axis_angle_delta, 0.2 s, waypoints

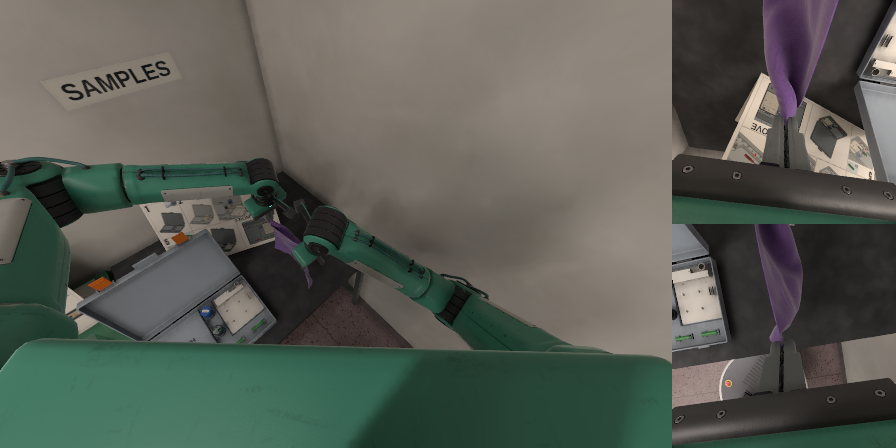R 436 81 268, 25 25 -94, 71 -71 0, 2. L 586 232 244, 18 18 -97, -71 70 0, 2. Base. Camera 130 4 820, 60 1 -80, 2 -100 0

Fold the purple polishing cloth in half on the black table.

right position: 0.7 -0.6 -2.5; rotation: 0.18 0.53 0.83 0.1; gripper: 0.0
left position: 0.6 -0.7 -2.5; rotation: 0.38 0.12 -0.92 0.1; gripper: 0.0
base: 0.0 0.0 0.0
